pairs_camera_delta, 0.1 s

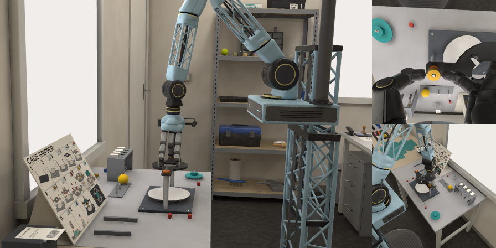R -59 131 1837, -3 99 16, -7 16 -98, 36, tips 0 -31 158, 30 125 157, 0 29 160, -30 125 157. Base. Camera 574, 3 -99 -15

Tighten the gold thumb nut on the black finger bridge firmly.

position x=+0 y=+0 z=+0 rotation rx=+0.7 ry=-24.2 rz=-3.8 grip=-1 thumb thumb_x=+0 thumb_y=+0 thumb_z=+0 index index_x=+0 index_y=+0 index_z=+0 middle middle_x=+0 middle_y=+0 middle_z=+0 ring ring_x=+0 ring_y=+1 ring_z=+0 | base forward=+0 left=+0 turn_left=+0.0
